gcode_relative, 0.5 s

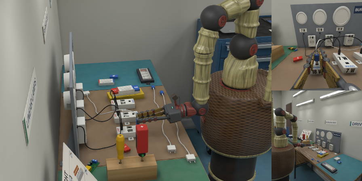R 536 102 79, 99 -3 -13, -3 -100 1, 16. Base. Camera 815 1536 982, -16 -87 -46, -98 18 0

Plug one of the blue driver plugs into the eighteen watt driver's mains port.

G91 G1 X0.5 Y0.0 Z-11.0 A-0.1 B0.0 C0.5 S0.4
